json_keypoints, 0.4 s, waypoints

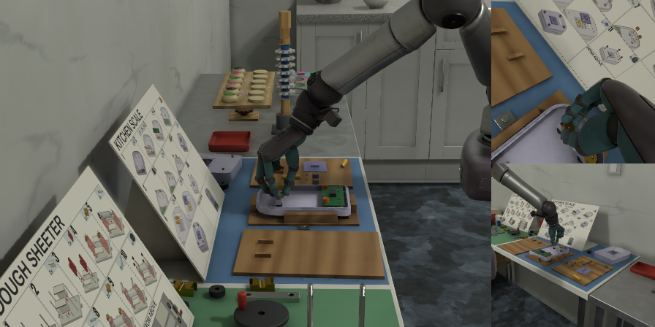R 514 201 58, -1 0 -100, 79 61 -1, 8, tips 15 33 125, 24 54 125, 6 59 126, -10 42 57, -22 41 51. Base. Camera 61 1636 641, 33 -89 -33, -94 -34 -2
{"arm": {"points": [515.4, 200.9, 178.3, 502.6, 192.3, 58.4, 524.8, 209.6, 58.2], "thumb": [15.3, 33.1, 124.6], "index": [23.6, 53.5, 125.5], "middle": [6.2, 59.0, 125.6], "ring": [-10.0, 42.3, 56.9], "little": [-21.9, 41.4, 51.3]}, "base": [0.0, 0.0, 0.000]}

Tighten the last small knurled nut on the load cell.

{"arm": {"points": [516.0, 197.9, 178.7, 506.5, 193.7, 58.7, 524.8, 201.7, 58.6], "thumb": [18.2, 40.4, 122.3], "index": [23.3, 51.4, 124.4], "middle": [5.5, 52.9, 123.1], "ring": [-10.0, 43.3, 55.9], "little": [-21.3, 40.7, 51.4]}, "base": [0.1, 0.0, 0.000]}
